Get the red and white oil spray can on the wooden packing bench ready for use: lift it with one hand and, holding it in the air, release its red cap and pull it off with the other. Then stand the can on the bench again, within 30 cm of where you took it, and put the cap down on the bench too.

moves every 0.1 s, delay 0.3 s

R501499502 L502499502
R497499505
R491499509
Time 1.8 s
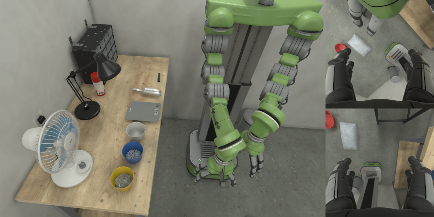C547 R552686335500600498400500510126t518426647i518574647m482574647r482426647e560640412 L580672351496600501447497585126t518574647i518426647m482426647r482574647e622638410

R481501517
R469502526500501501500
R462502532501505504500
R459502535503511507500
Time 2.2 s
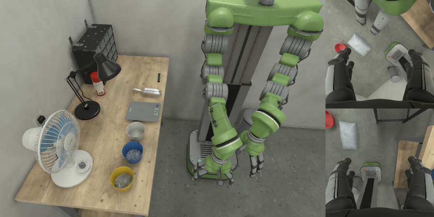C547 R549686337500600497400500510126t518426647i518574647m482574647r482426647e559640414 L580672350496600501447497585126t518574647i518426647m482426647r482574647e622637410

R460503537504514510500
R461503537504514511500
R462503538503514511500
R462503539502514511500
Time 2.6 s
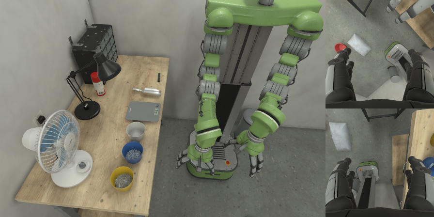C547 R532687351493600500402493520126t518426647i518574647m482574647r482426647e554645423 L580672351497600501447497585126t518574647i518426647m482426647r482574647e622637410

R463503541502514512500
R465503541502514512500
R465503542501514512500
R466503543500514512500
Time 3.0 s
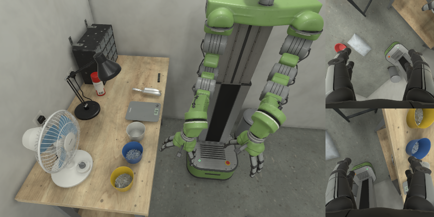C547 R515689367478597505411478539126t518426647i518574647m482574647r482426647e552649433 L580672350497600501447497585126t518574647i518426647m482426647r482574647e622637410

R467503544500514512500
R468503545500514513500e502513524
R469504545499513513500
R469504546498513513500
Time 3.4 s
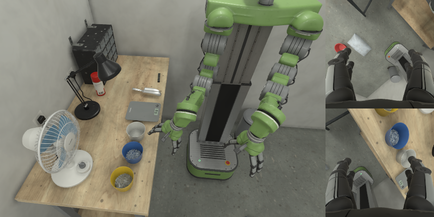C547 R499690385464592511426464556126t518426647i518574647m482574647r482426647e551655445 L580672351497600501447497585126t518574647i518426647m482426647r482574647e622637410

R469504546498512513500
R469504545498512513500
R470503545497512514500
R469503545496512514500
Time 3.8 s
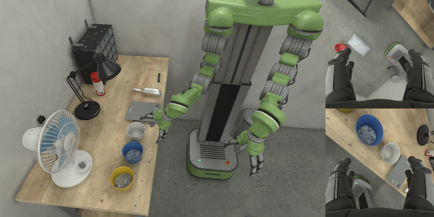C547 R484692405450585517446454570126t518426647i518574647m482574647r482426647e552662456 L580672351497600501447497585126t518574647i518426647m482426647r482574647e622637410

R469504545496511514500
R469504545496510514500
R470504545495510514500
R470504545495510515500
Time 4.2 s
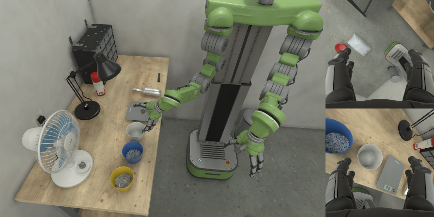C547 R470693424438575522468450581126t518426647i518574647m482574647r482426647e554670467 L580672351497600501447497585126t518574647i518426647m482426647r482574647e622637410

R470504545494509515500
R469504545494509515500
R469504545494509515500
R469504545493508515500
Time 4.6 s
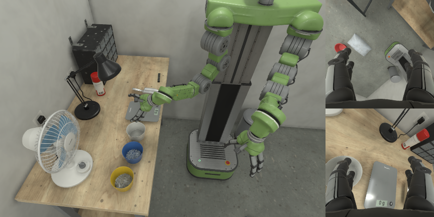C547 R456695443428563527491452587126t518426647i518574647m482574647r482426647e556677475 L580672351496600501447497585126t518574647i518426647m482426647r482574647e622637410

R469503545493507515500
R469504545493506515500
R469504545492506516500
R468504545492506516500
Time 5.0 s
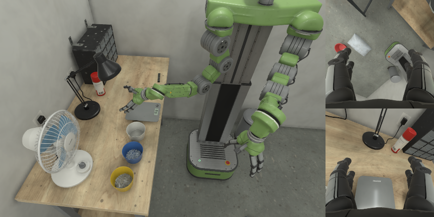C547 R442696463419550531512462592126t518426647i518574647m482574647r482426647e558683479 L580672351496600501447497585126t518574647i518426647m482426647r482574647e622637410

R468504545492505516500
R468504545492505516500
R470504544492504515500
R470504543492503514500
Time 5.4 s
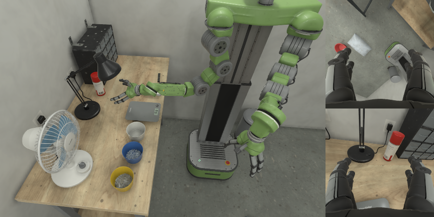C547 R428698482413535534527477593126t518426647i518574647m482574647r482426647e557687481 L580672351496600501447497585126t518574647i518426647m482426647r482574647e622637410

R476503535493502512500
R484502524495502509500
R492501513497501505500
R498499505
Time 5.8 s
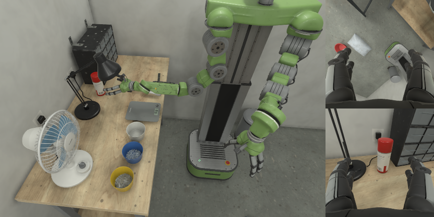C547 R414699501409520536535495593126t518426647i518574647m482574647r482426647e549690483 L580672351496600501447497585126t518574647i518426647m482426647r482574647e622638410

hold
hold
hold
hold
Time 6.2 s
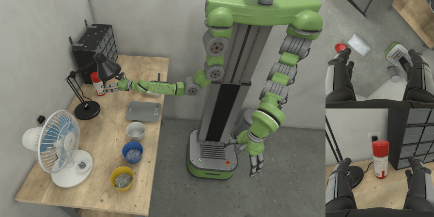C547 R411700505408516536537500593126t518426647i518574647m482574647r482426647e546691484 L580672351497600501447497585126t518574647i518426647m482426647r482574647e622638410

hold
R501498502
hold
hold
